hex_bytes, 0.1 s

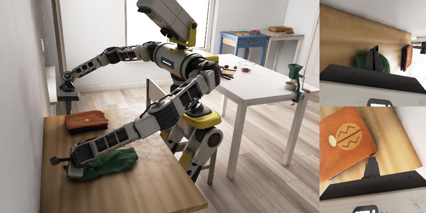R -493 671 1381, 7 85 -53, -99 -1 -15, 0. L -333 663 872, -50 70 52, -2 -61 79, 3. Base. Camera 710, 1 41 91, 100 -3 0

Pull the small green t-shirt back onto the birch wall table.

80E7FE80A800800800FFF800800800800800800FFF800800800
